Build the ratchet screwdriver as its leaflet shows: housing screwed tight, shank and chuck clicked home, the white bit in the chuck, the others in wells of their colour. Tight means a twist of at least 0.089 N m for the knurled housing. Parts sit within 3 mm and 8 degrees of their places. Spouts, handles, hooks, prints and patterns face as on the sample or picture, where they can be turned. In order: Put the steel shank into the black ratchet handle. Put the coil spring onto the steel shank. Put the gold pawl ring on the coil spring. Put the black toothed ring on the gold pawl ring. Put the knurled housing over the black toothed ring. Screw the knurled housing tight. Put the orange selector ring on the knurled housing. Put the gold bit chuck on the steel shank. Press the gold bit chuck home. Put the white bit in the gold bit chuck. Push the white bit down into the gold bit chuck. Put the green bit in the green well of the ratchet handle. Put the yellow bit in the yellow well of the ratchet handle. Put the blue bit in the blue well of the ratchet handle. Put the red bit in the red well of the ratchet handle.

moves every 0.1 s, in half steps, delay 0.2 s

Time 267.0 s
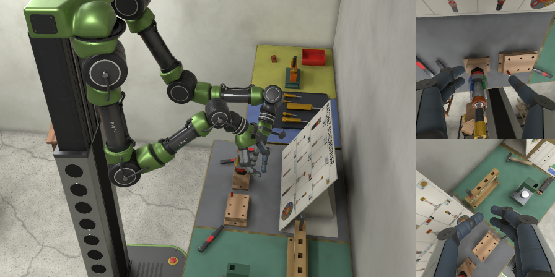C538 R536758542535582454421500439011t500488646i512517646m488514646e427752541 L540798605482598491469486406074t500548646i512457647m488457647e470743644

L438536430503546497500t500488500i500512500m500512500
L428542433508546498500t500488500i500512500m500512500
L422550439511544496500t500488500i500512500m500512500
L420552446512540498500t500488500i500510500m500510500
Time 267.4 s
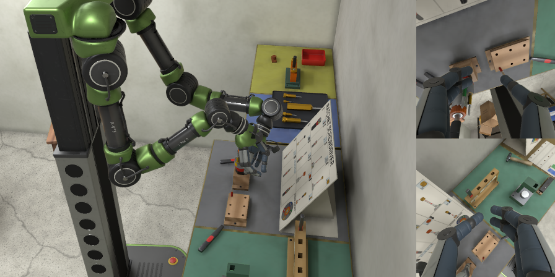C538 R536758542535582454421500439011t500488646i512517646m488514646e427752541 L532802594482598495447486417045t500533646i512471647m488471647e470742639

L426548458512534498500t500495500i500505500m500505500
L440538469510526499500t500494500i500504500m500504500
L460524481t500497499i500502499m500502499
L478512490504508499500t500494498i500505499m500505499
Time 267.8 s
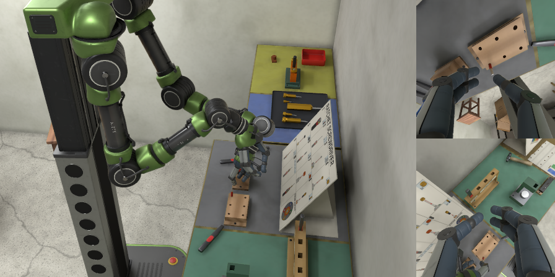C538 R536758542535582454421500439011t500488646i512517646m488514646e427752541 L521810585483598505430492429024t500522646i512481647m488481647e466743634

Lt500499500i500501500m500501500
Lt500497499i500503499m500503499
Lt500501501i500499501m500499501
hold
